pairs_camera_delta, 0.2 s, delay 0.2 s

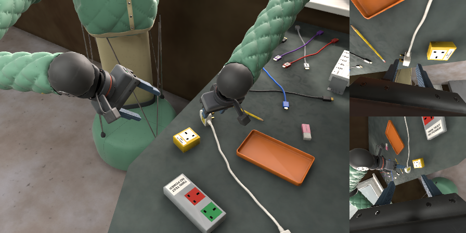R -73 -31 799, 63 25 74, -59 77 24, 70. L 117 -14 990, -14 35 93, -93 27 -24, 45. Camera 769, -3 -72 -69

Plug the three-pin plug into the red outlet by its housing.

R: position x=+0 y=+0 z=-1 | L: position x=-3 y=+6 z=+18
